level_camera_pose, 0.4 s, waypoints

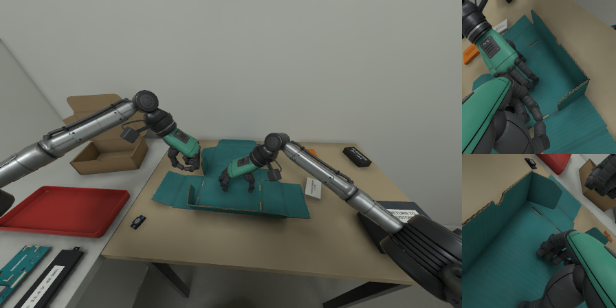R 15 435 344, -1 100 2, -100 -1 7, 72, tips 16 4 124, 21 89 125, 4 92 126, -12 90 122, -28 92 108. L -152 345 349, -20 98 3, -97 -21 11, 0, tips 17 -36 107, 19 -51 108, 7 -43 74, -10 -40 66, -22 -39 60. Base. Head 7 29. Camera 453, -1 63 78, 100 2 0
R504609336499600502400499507072t500500500i500500500m500500500r500500500l500500500 L462586337480598503403479511000t500500500i500500500m500500500r500500500l500500500 B500500500 E500500

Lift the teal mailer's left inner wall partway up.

R504612336499600501400499507057t498509500m501497500 L450590339501600500401501511000t500493500i499500500
